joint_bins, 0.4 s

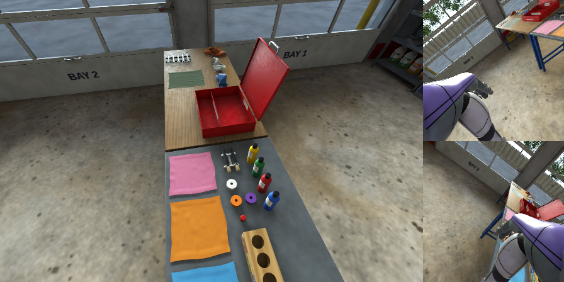R joints 32 106 35 98 104 -90 17, 409 -413 1265, 0 0 -100, 100 0 0, 96, tips 15 -12 123, 21 106 124, 4 106 125, -13 107 122. L joints 161 40 -69 107 104 -113 70, 369 120 1333, 0 0 -100, -100 0 0, 96, tips 15 12 123, 21 -106 124, 4 -106 125, -13 -107 122. Torso joints 417. Base. Camera 730 -771 1734, 64 -7 -76, -13 -99 -2

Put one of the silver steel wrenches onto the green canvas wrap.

127 128 128 128 128 128 128 255 128 128 128 128 128 128 128 128 128 128 128 128 128 128 128 128 128 128 128 255 128 128 128 128 128 128 128 128 128 128 128 128 128 207 128 128
